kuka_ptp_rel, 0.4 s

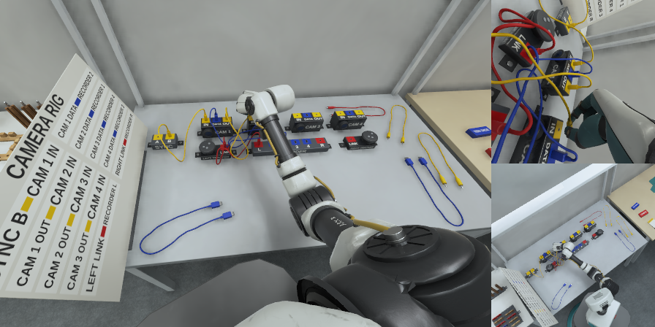R joints 31 20 88 26 -65 -60, 635 -374 871, 44 -43 -79, 70 72 0, 0, tips 15 37 124, 17 58 125, 7 44 63, -10 41 57, -22 41 51. Torso joints 311. Base. Head -29 50. Camera 89 -41 1403, 52 -31 -80, -48 -88 3

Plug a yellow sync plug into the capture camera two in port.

PTP_REL {A1 0.95, A2 0.26, A3 -0.16, A4 0.24, A5 -0.81, A6 0.02}
SET_thumb({thumb_x 1.2, thumb_y -0.4, thumb_z 0.1})
SET_ring({ring_x 0.4, ring_y 1.4, ring_z -1.5})
